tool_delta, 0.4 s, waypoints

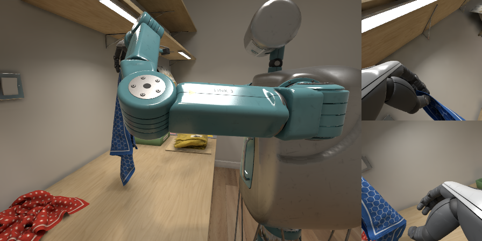R -100 219 818, -55 42 -72, -81 -4 59, 37, tips 15 21 124, 21 73 125, 4 73 125. L -216 -32 681, -40 81 43, 56 59 -59, 0, tips 15 -42 123, 21 -55 125, 4 -52 124. Base. Camera 1220, 0 22 98, 100 -1 0

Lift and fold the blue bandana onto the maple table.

R500500500500500500501t500500500i500500500m500500500 L500500500500500500501t501492497i500507498m500501500
